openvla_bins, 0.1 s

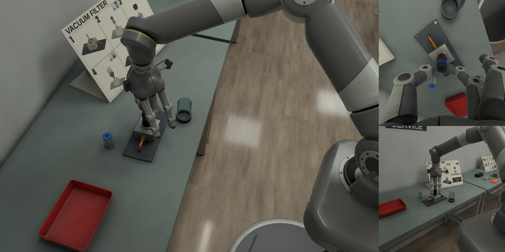R -136 -54 1065, -5 62 78, 63 63 -46, 20, tips 0 -23 175, 30 95 176, 0 20 178, -30 99 175. Camera 936, 5 -62 -78

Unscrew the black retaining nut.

127 128 128 126 150 155 41 128 127 128 128 128 128 128 129 128 128 128 128
